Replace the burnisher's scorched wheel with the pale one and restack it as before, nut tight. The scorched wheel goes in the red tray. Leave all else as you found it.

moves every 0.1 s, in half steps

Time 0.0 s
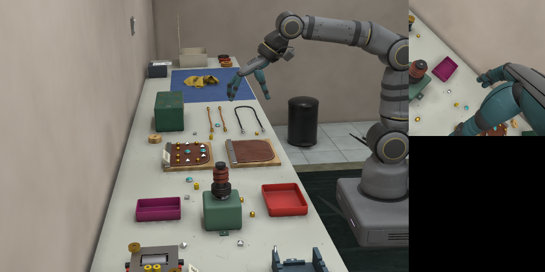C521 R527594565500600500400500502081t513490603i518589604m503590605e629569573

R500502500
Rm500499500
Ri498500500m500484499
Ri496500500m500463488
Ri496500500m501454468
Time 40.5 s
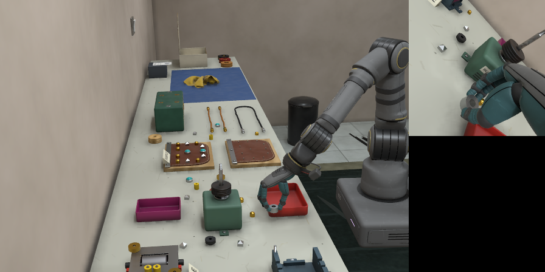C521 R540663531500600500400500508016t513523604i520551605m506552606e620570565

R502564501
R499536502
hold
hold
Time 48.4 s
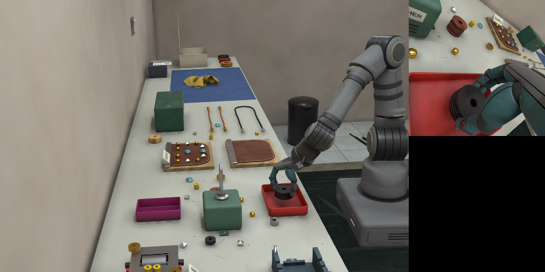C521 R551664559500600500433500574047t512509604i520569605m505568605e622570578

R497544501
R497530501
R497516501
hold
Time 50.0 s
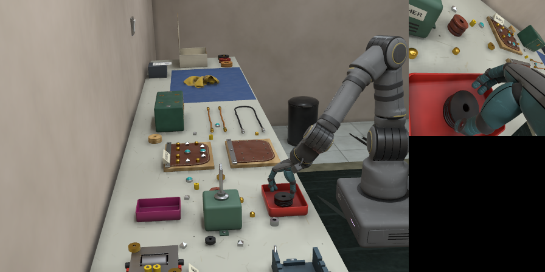C521 R550663560500600500434500575055t512505604i520573605m505572605e622570577

R419450547490512511500i500508500
R401466560488514515500
R390480566487514517500
R386484567487514519500
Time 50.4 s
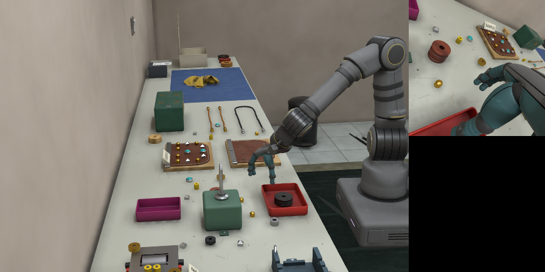C521 R534655569492599493440501580071t512498604i520581605m505581605e620570573

R381486567488514521500
R381488569490516522500
R380492571490516522500
R383496570489516519500
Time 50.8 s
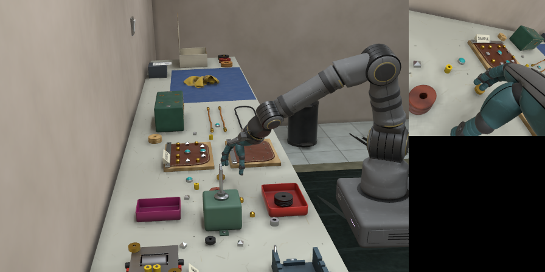C521 R513652581480597487447500585071t512497604i520581605m505581605e609575557

R383496570489514519500
R385496569488514521500
R385494569490516522500
R386494567490516522500
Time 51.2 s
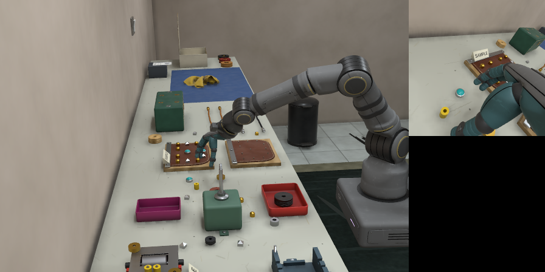C521 R492650593467593484455500589071t512497604i520581605m505581605e593582558

R389496566491516520500
R394498561491514520500
R416498550492510516500
R438500535495508513500
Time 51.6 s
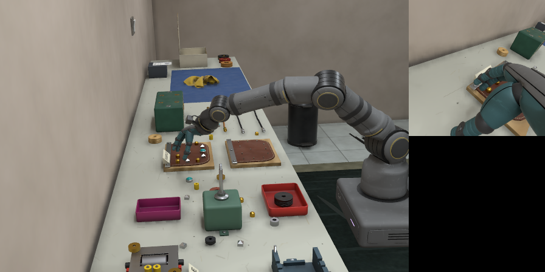C521 R473649603456588482463500593071t512497604i520581605m505581605e579593564

R465502519
hold
hold
hold
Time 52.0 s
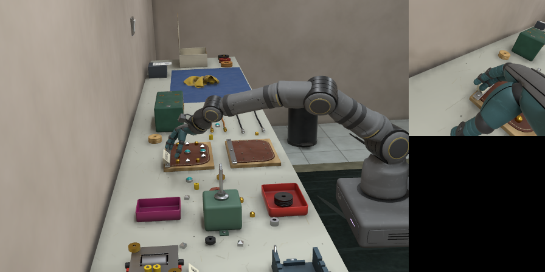C521 R469649606453586482465500594071t512497604i520581605m505581605e576596566

hold
B501495500
B503485500
B506474500
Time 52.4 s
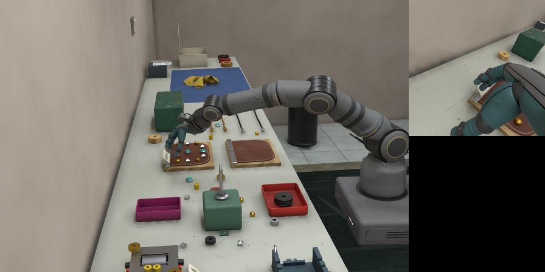C521 R468649609453586483465500594071t512497604i520581605m505581605e576596569

B508463500
B510455499
R500502504 B511447499
B512441499
